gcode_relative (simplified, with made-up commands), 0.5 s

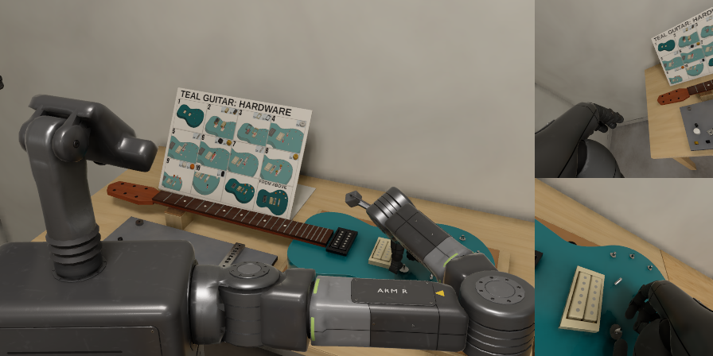R 360 -534 70, 0 1 -100, 70 -72 0, 16, tips 16 25 106, 17 69 107, 7 43 74, -10 41 65, -21 40 59. L 388 268 461, 1 -1 -100, -100 0 -1, 96, tips 15 12 123, 21 -106 124, 4 -106 125, -13 -107 122, -28 -104 102. Base. Camera -529 -263 817, 86 2 -51, 1 -100 -2

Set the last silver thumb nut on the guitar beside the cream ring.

T1 G91 G1 X1.5 Y3.8 Z16.4 A0.0 B0.0 C0.0 S16.4
T1 M100 (thumb) 1.0 -0.1 -0.2
T1 M100 (index) 0.1 1.0 0.0
T1 M100 (little) 0.4 -1.0 0.5
